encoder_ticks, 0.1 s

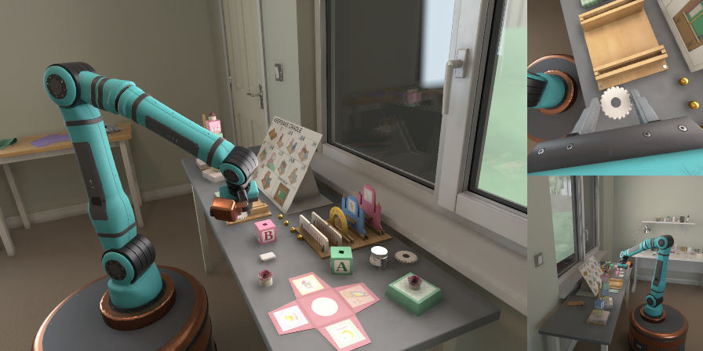R joints 47 -9 129 26 78 49, 395 -223 61, 13 48 -87, 96 -27 0, 55. Base. Camera 1 -1142 553, 45 82 -35, 86 -50 -7
2585,1945,3520,2339,2933,2602,55,0,0,2048

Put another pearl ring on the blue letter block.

2526,1878,3514,2356,2969,2697,44,0,0,2048
